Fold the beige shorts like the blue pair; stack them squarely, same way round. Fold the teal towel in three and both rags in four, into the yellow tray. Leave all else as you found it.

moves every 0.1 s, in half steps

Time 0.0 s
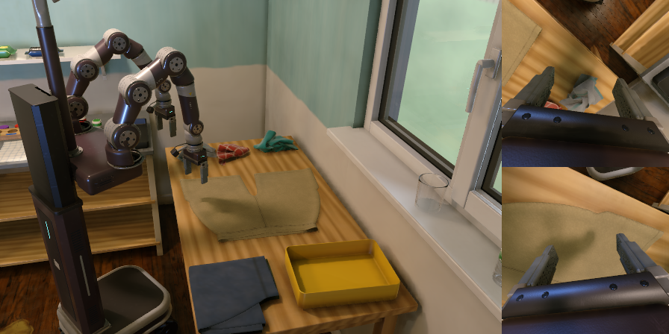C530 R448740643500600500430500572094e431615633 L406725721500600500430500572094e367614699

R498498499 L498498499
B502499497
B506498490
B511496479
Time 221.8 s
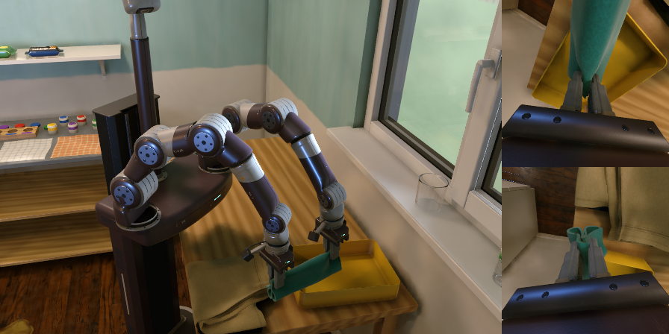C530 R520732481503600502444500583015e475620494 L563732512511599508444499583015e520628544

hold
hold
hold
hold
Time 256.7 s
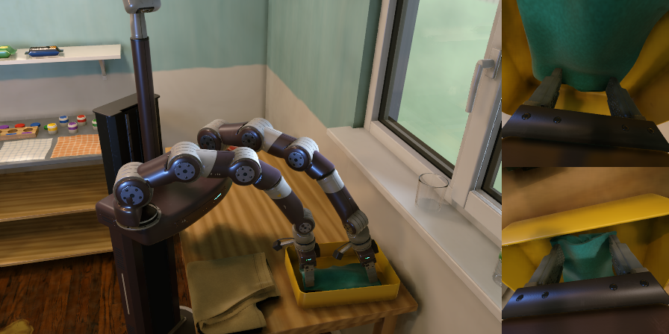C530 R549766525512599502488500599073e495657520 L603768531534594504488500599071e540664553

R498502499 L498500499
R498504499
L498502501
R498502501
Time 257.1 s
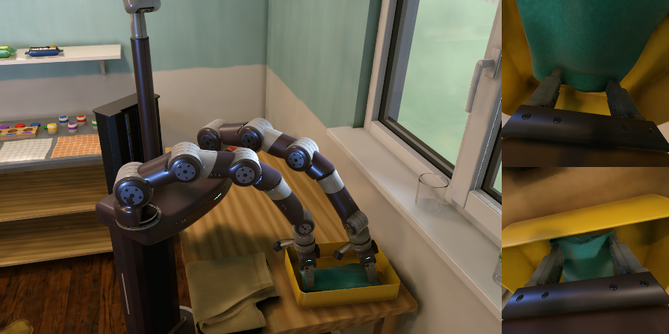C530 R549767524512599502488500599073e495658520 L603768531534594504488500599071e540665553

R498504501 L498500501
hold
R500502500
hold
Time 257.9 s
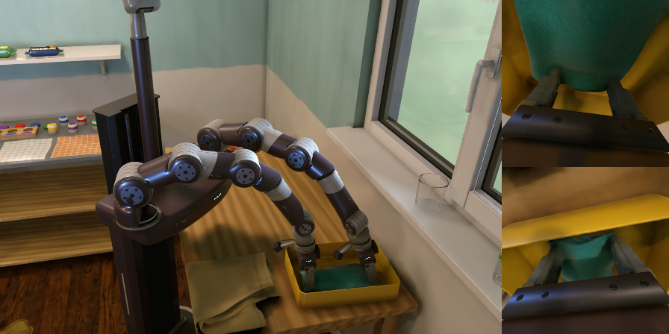C530 R549768525512599501488500599077e495659520 L603768531534594504488500599076e540665553

R496492501500500500504 L498502501500500500505
R498498501
R498504501500500500505 L497500503500500500505
R498504501
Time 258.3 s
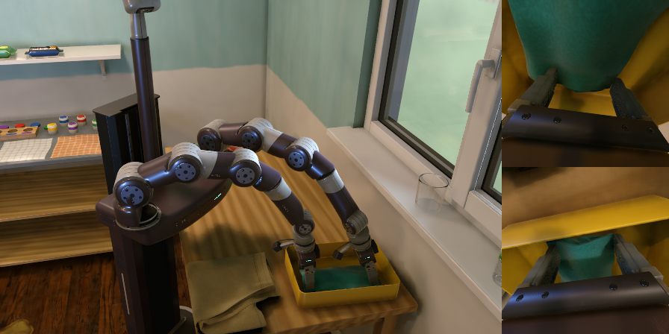C530 R549768525512599501488500599086e495658520 L603768532534594504488500599086e540664553

R499502502502500499504 L497502503502500499504
R499502502
R498504501500500500505 L496500501502500499505
L497500503
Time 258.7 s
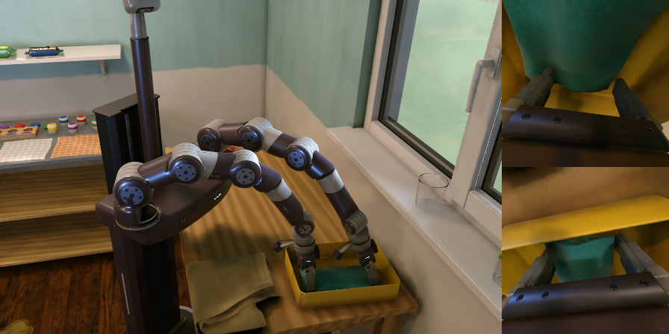C530 R549769525512599501488500599094e495659520 L603768532534594504488500599094e540664553

R498500501
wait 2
R498500501
R498496501
R498492501
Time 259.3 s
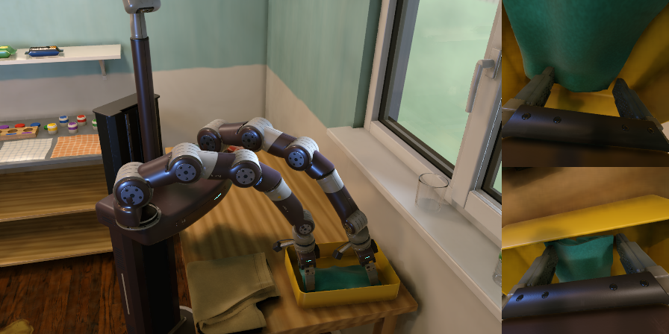C530 R549768525512599501488500599094e495659520 L603768532534594504488500599094e540664553

R498486501
R498480499499500498500
R501478498499500498487
R505484495 L496502501
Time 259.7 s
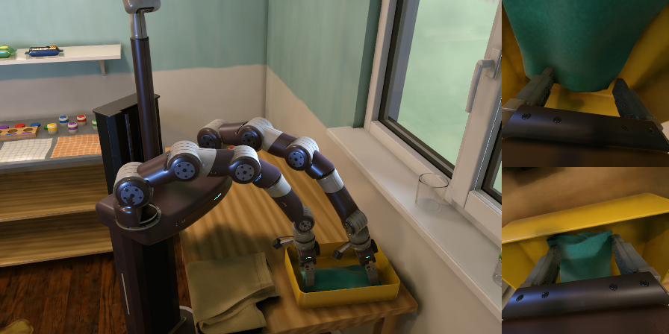C530 R550765525513599501488501599081e495656521 L603768532534594504488500599094e540664553

R508488491500498500484
R507496490
R504504493
R501514496
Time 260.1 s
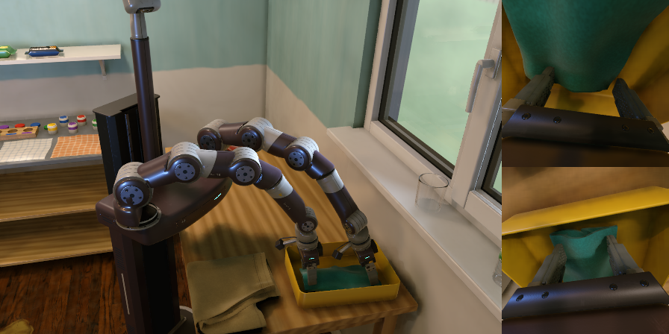C530 R551765523512599501487501599066e495657519 L603768532534594504488500599094e540664553

R499516498
R498514501
R498510501
hold
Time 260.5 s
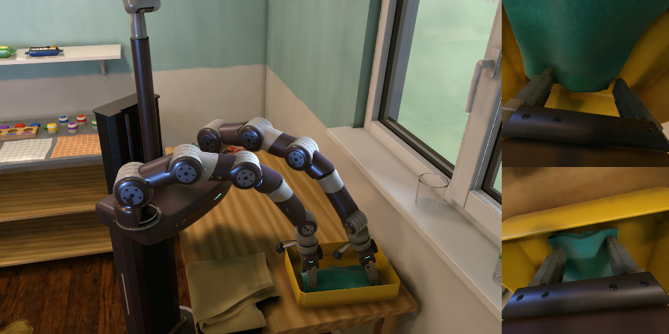C530 R551768523512599501487501599066e496660519 L603768532534594504488500599094e540664553

hold
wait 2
R498502501
R498504501
R498504499
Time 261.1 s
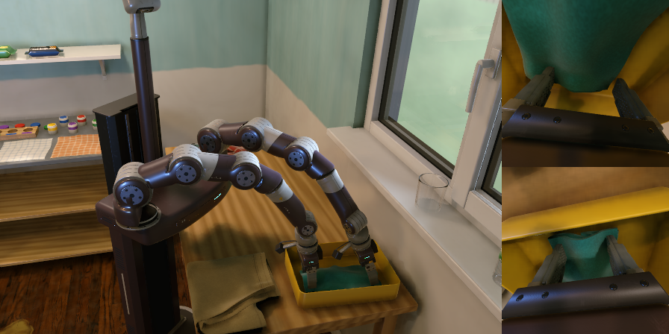C530 R551768523512599501487501599066e496660519 L603768532534594504488500599094e540664553

R498504499
R498504501
R498504501
hold
R498504501
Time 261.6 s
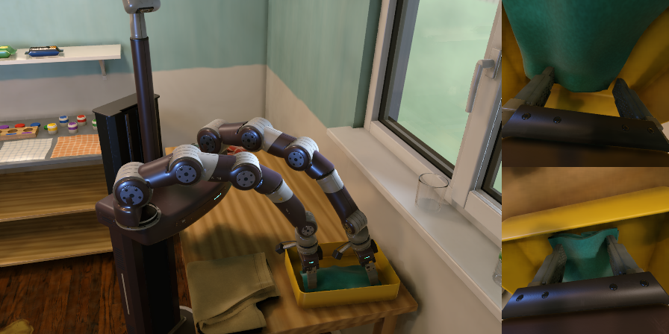C530 R551769523513599501487501599066e496661519 L603768532534594504488500599094e540664553

R498506501
hold
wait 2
R498506499500500500500
hold
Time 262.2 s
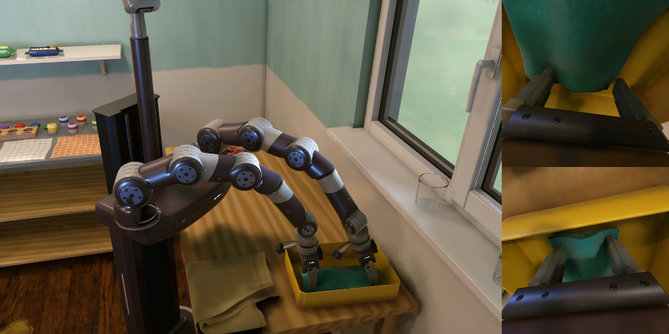C530 R552769523513599500487502599066e496661519 L603768532534594504488500599094e540664553

R496506501500502500500
R496506501500502500505
R496506501500500500500
R497506503500498500506
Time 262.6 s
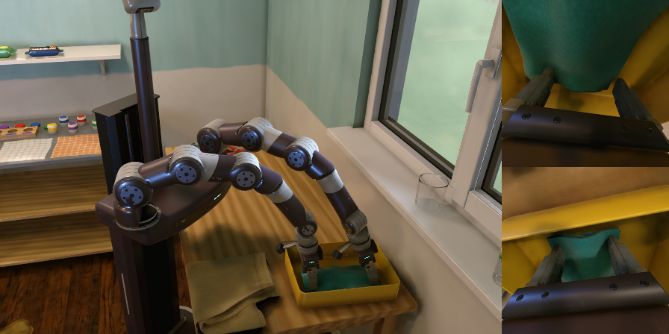C530 R552769523513599499488502599070e496661520 L603768532534594504488500599094e540664553

hold
R495506504502500499505
hold
R495506504501500502505
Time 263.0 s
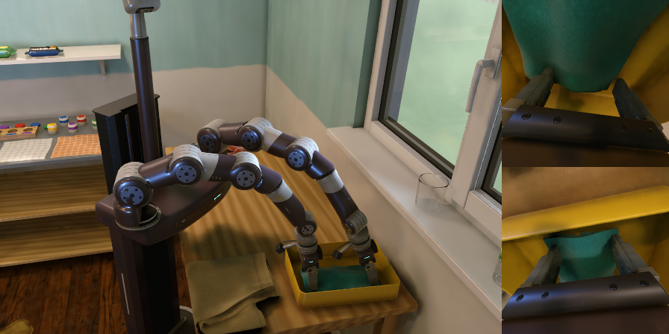C530 R552769524514599499487502599081e496661520 L603768532534594504488500599094e540664553

R495508505
R495506504502500499504
R495506504
R495506504502502501505
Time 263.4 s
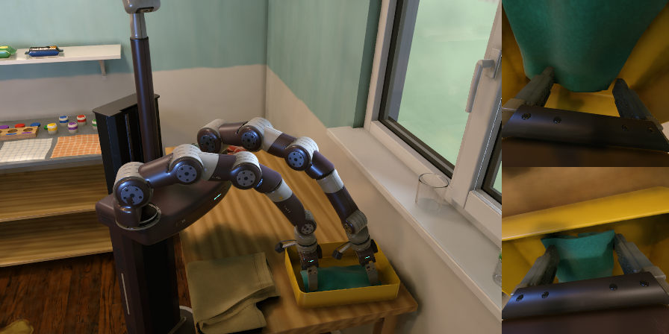C530 R552769525514599499487503599089e496661521 L603768532534594504488500599094e540664553

R495506504
R495506504
R495506504
hold
